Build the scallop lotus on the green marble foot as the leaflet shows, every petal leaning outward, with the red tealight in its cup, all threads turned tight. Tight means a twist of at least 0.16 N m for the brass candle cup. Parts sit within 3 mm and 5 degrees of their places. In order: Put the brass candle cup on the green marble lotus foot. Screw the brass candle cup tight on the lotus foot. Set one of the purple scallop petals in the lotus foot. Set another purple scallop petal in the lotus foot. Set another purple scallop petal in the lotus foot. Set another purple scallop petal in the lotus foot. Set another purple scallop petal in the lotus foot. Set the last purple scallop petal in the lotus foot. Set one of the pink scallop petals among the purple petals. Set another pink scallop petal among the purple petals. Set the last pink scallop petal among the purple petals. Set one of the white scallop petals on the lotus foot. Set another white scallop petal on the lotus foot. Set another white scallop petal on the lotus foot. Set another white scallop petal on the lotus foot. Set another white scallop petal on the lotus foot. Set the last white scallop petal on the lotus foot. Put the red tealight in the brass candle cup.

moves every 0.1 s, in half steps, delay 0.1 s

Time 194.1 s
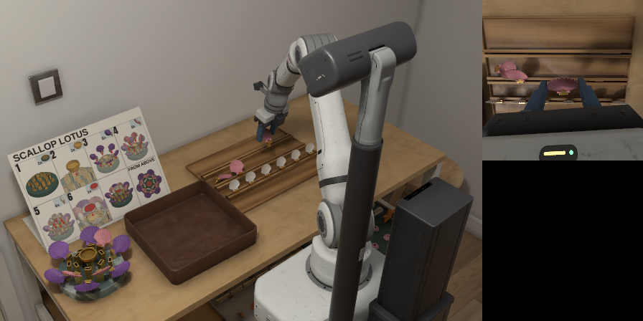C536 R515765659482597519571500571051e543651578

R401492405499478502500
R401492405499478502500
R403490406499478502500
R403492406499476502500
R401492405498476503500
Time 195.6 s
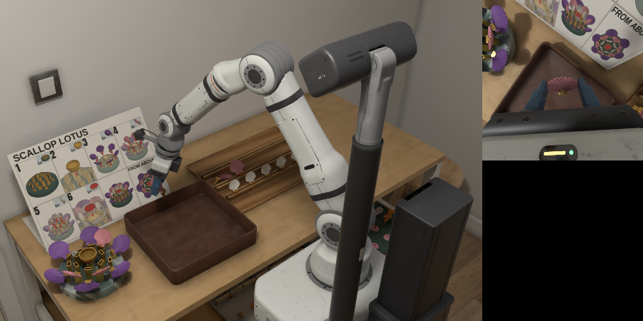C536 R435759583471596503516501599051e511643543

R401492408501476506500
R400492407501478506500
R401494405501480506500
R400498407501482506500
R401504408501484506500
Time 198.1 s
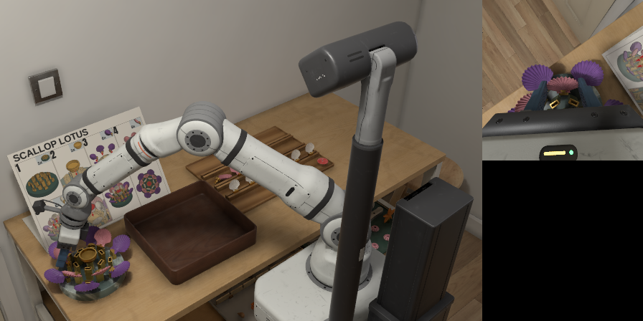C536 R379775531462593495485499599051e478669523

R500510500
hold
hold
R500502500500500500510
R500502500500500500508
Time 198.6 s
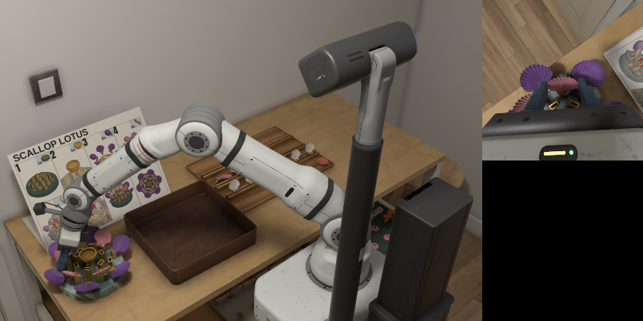C536 R379776531462592495485499599051e477670523

hold
hold
hold
R502488501
R502470501
R519454519
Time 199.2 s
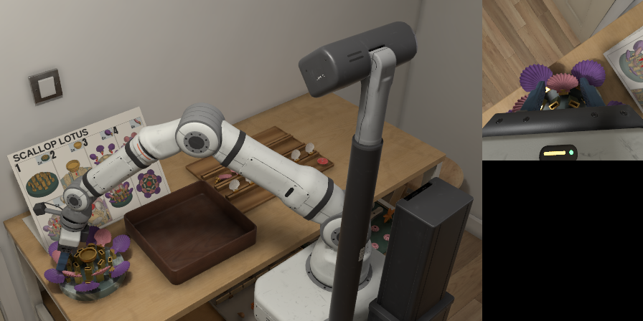C536 R379776531462593495485499599059e477670523

R542446541500500500506
R566456566500506497500
R582472580498510496500
R589488588495516494500
R593496593494522491500
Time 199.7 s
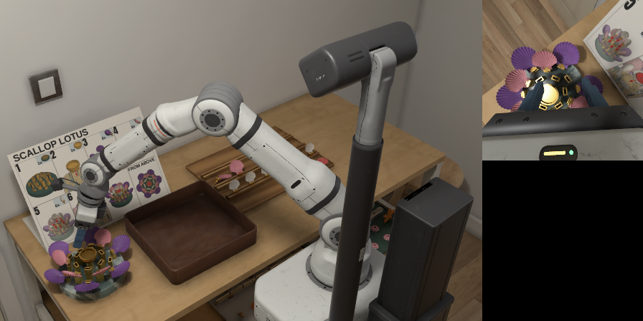C536 R392765543463593496489500599065e488658528

R594502591495526489500
R593506590494528488500
R593508590494530488500
R593508593495530489500
R594506591495530489500
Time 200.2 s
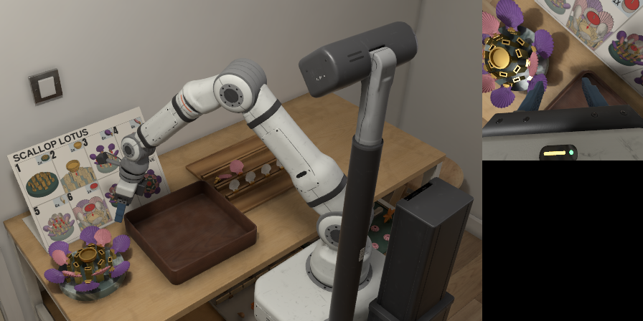C536 R417766568471596498513506599065e499651539

R594506591495530489500
R593506590497530490500
R593506590498532489500
R594506591498532489500
R594506591500530490500
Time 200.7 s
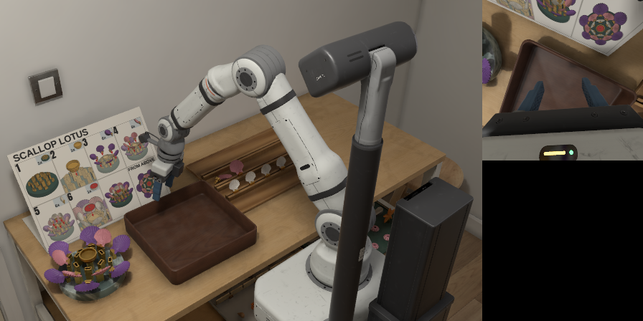C536 R443767592479598502541507591065e509648550

R591506592500530490500
R591506592500530490500
R591508592499530492500
R593506590500530493500
R593506590503526492500
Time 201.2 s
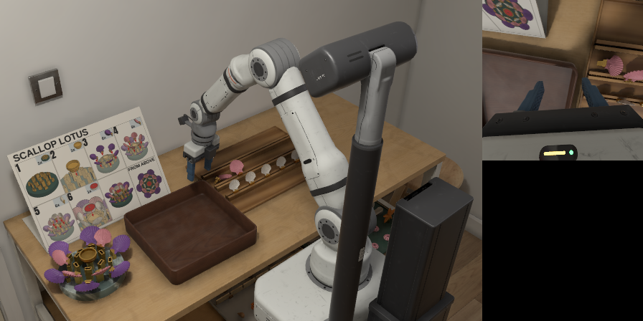C536 R468769617488599504565504576065e518649562

R591506589502522494500
R581510582501516496500
R568514570501508496500
R546516549
R526518529501502498500
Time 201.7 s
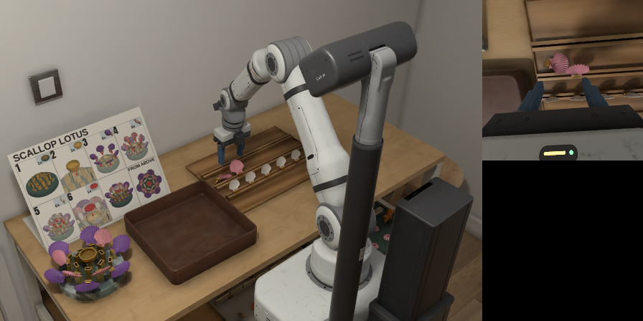C536 R491772639494600506577501563065e527653573

R512514514
hold
hold
hold
R499516502
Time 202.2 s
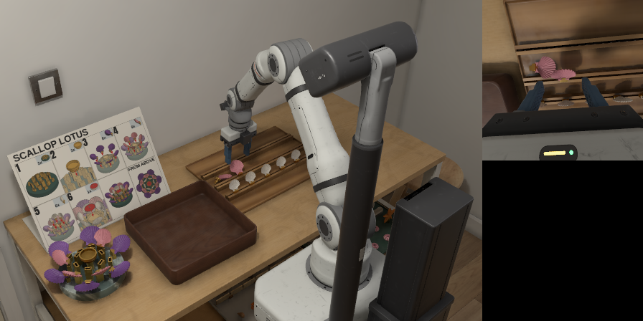C536 R495774643494600507578500563065e528655576

R500532503
R500542503
R499540504502500501500
R499532502
R499524502
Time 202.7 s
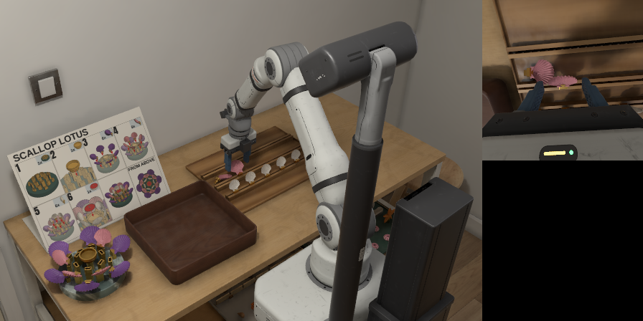C536 R494783644494600507578500563065e527659580

R500512500
R500506500
hold
hold
R500498500500500500476
hold
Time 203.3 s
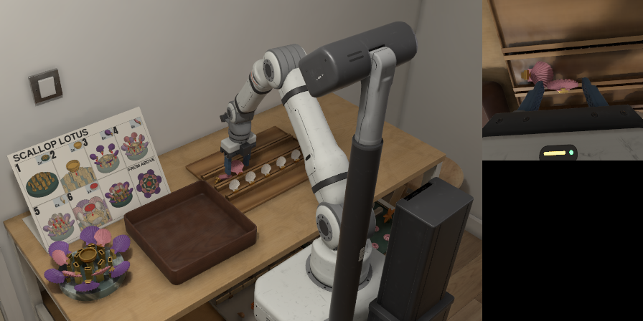C536 R494786644494600508578500563065e526661581

hold
hold
R500500500
hold
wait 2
R499484502
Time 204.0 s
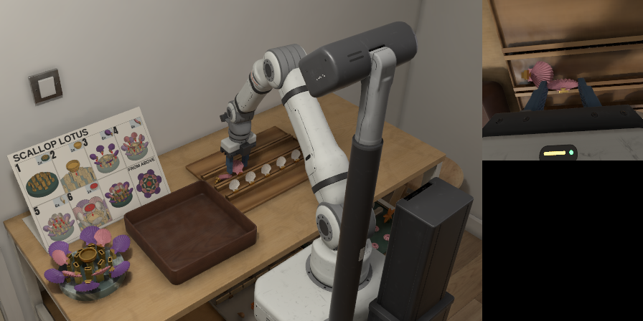C536 R494786644494600507578500563052e526661581

R496466502
R488450496
R478442486
R451446459
R425456433
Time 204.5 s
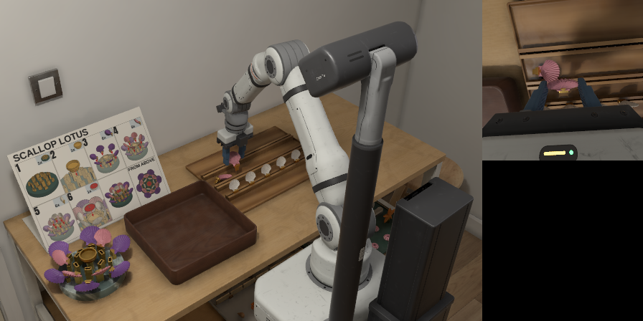C536 R490775642494600508578500562052e526656577

R410466417
R405472413502500501500
R405476413502500504500
R405476413
R406478411500500503500
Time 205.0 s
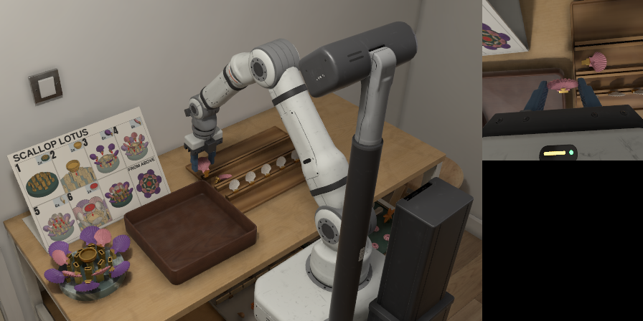C536 R466766620493599509578500562052e518650562

R405478413503498502500
R405476413
R405474413500500503500
R405476413502500504500
R406478411
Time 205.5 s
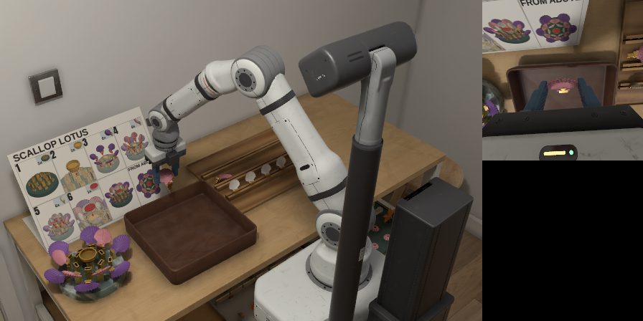C536 R440760596491599511578500563052e508648549

R405478410500500503500
R403476412502500504500
R405480413
R405484413503500502500
R403492412
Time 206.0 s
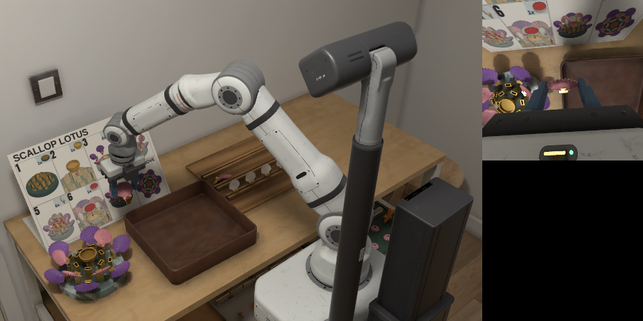C536 R414754572489599513578500563052e497651537

R403500412500500503500
R407518414500498503500
R415538420
R435558440500500503500
R460568463
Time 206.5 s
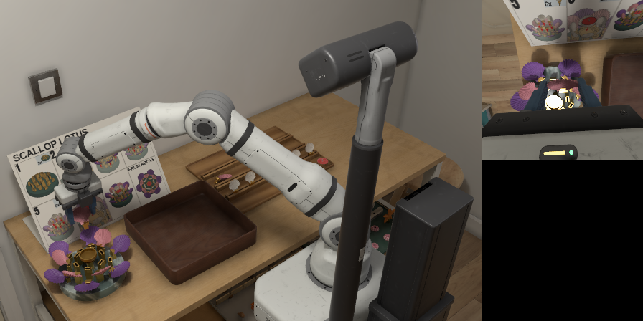C536 R389759550489598515578500563052e482664527

R482558484
R494540495
R501520498
hold
hold
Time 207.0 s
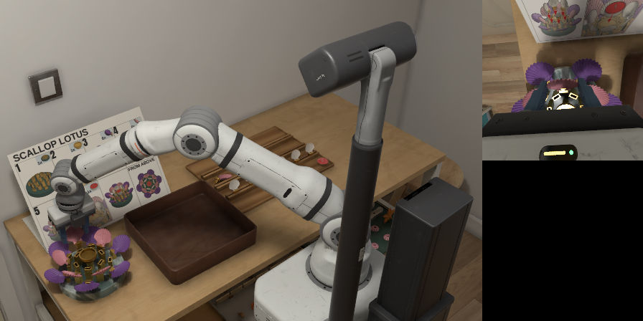C536 R385771547487598515578501563052e475673525

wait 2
R502504501503500500500
R502508501
R500512500503500500500
R500510500
R500510500
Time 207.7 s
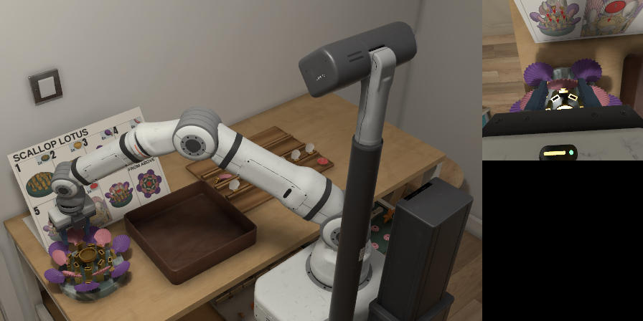C536 R386772547488598516578499563052e475674525

R500510500
R500510500
R500508500
R501508498
R501510498
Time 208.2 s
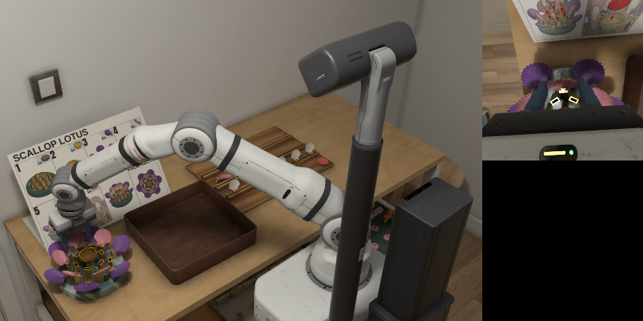C536 R385775547488598516578499563052e474675525

R500506500
hold
hold
R500500500500500500510
R500500500500500500507
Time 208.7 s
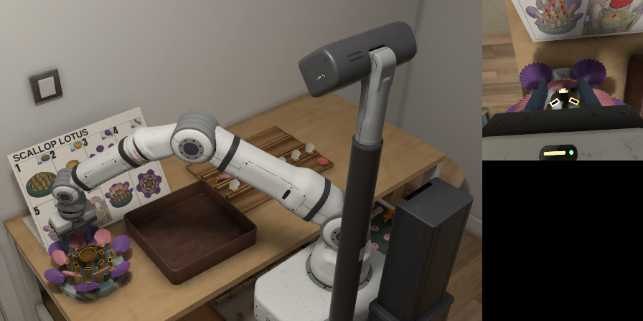C536 R386776547488598516578499563052e474676525

hold
hold
R500498500
R502484501
R505468504
R523456522
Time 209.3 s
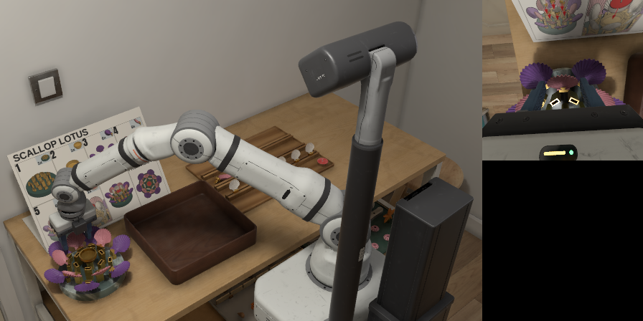C536 R385775547488598516578499563059e474675525

R546452549499504502484
R568464572493516502500
R583482586488528503500
R588500589484542505500
R588506589479554505500
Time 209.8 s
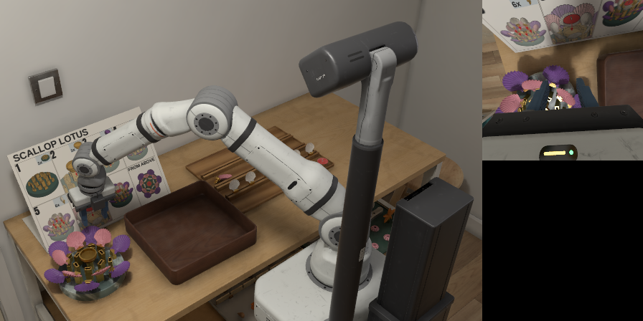C536 R399766561487598513584504554043e484663532

R588510589478558503500
R588512589477558501500
R589514588476560499500
R589514588477560498500
R589514588478560496500
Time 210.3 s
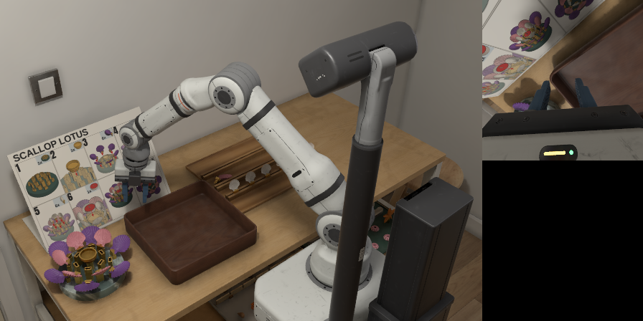C536 R423769585487599499599513502043e496657548

R588514589479560495500
R588514589478558493500
R588514589477558491500
R587514588477558488500
R588512587477558488500
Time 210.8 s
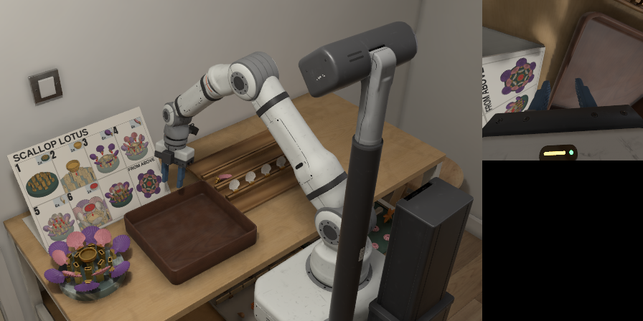C536 R448773609487598484585502447043e507659566

R587512588481552489500
R587514588484544488500
R578518577487530491500
R563520563494516495500
R542520541500508497500
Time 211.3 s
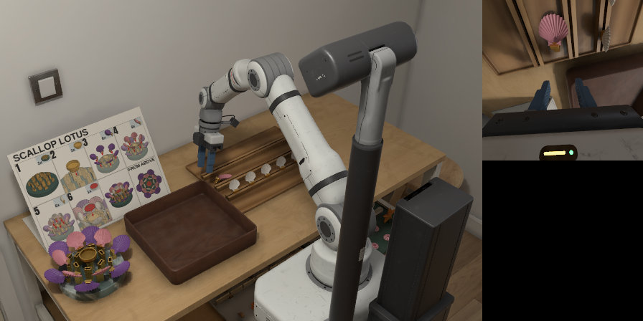C536 R471777632487595472554483418043e517668583

R523520522
R508514509500500500500
R503504502
hold
hold
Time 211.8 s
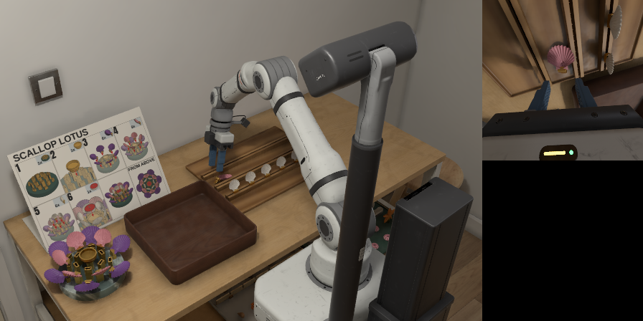C536 R477781638487595471551481416043e520672587

R500500500
hold
R501506498500500500481
R501520496500500503500
R499532492499502504500
R498538489499502504500
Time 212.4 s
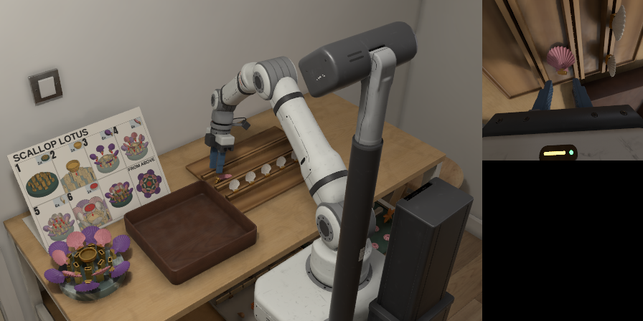C536 R477784637486595472551482416029e520673588

R497536490500500503500
R496528492
R498516493
R498508496
hold
